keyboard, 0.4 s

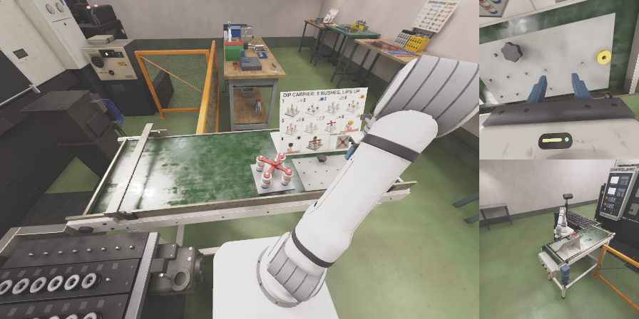R 496 507 471, -1 100 -1, 100 1 1, 46. Base. Head -6 48. Camera 597, 0 74 67, 100 0 0

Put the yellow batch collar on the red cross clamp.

> d81 f22 w11 e1
